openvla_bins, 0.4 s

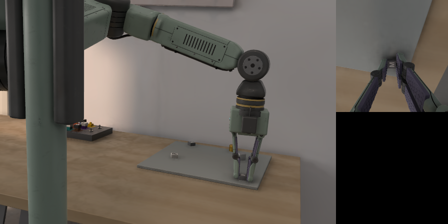R 177 137 873, -6 98 17, 98 9 -16, 17. Base. Camera 1027, 6 -98 -18

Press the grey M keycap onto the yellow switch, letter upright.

120 95 130 127 137 129 0 128 128 128
